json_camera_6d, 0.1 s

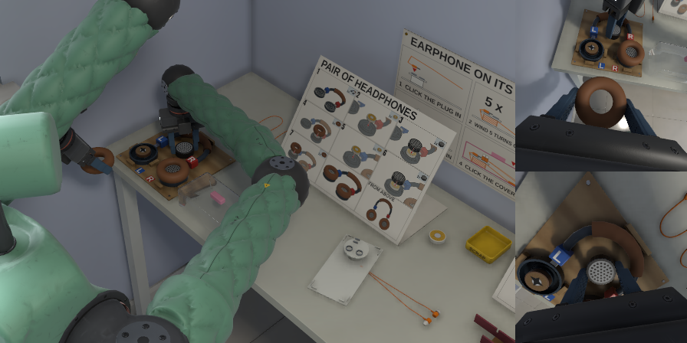R -195 -66 2020, 0 75 67, 97 -16 19, 50. L -391 -28 1849, 44 37 82, 64 51 -57, 79. Camera 1324, 1 -75 -67
{"right": {"position": [-0.195, -0.066, 2.020], "rotation": [-0.245, -0.646, 0.723, 0.970, -0.159, 0.186], "gripper": 0.050}, "left": {"position": [-0.391, -0.028, 1.849], "rotation": [0.630, -0.776, 0.015, 0.642, 0.510, -0.572], "gripper": 0.079}}

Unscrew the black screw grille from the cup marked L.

{"right": {"position": [-0.195, -0.064, 2.021], "rotation": [-0.245, -0.646, 0.723, 0.969, -0.159, 0.187], "gripper": 0.061}, "left": {"position": [-0.391, -0.028, 1.849], "rotation": [0.630, -0.776, 0.015, 0.642, 0.510, -0.572], "gripper": 0.070}}
